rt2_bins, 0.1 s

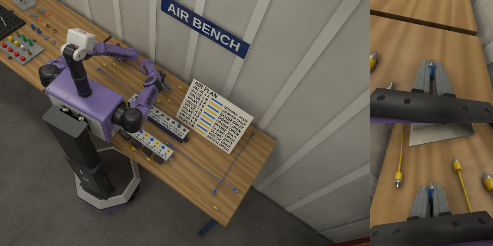R 557 -190 18, -8 -81 -58, -99 10 0, 13. L 616 274 18, 10 81 -57, 99 -12 0, 13. Base. Camera -483 -680 1657, 46 14 -87, 47 -88 11

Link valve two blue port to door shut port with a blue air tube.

0 128 128 133 128 128 128 255 128 128 132 128 128 128 255 128 128 128
